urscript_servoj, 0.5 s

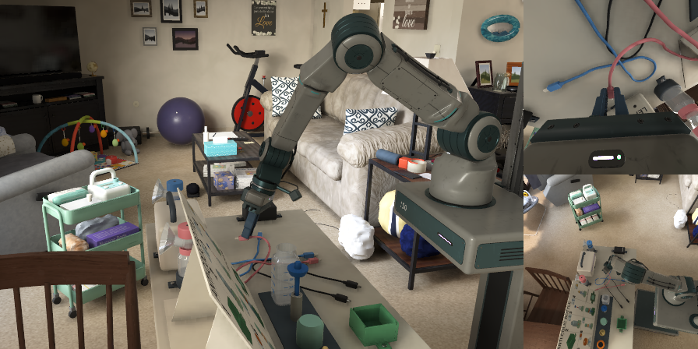R joints -13 52 -37 113 92 32 -64, 572 -129 67, 32 2 -95, 46 87 18, 12. Torso joints 577. Base. Camera 753 1007 599, -18 -93 -31, -98 18 1
servoj([-0.2212, 0.9153, -0.6515, 1.9792, 1.6004, 0.5633, -1.1190])
rq_move(228)
set_torso([0.577])
set_base([0.000, 0.000, 0.0000])

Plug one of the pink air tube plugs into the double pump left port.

servoj([-0.2656, 1.0184, -0.6760, 1.9621, 2.0504, 0.6704, -2.0173])
rq_move(255)
set_torso([0.578])
set_base([0.000, 0.000, 0.0004])
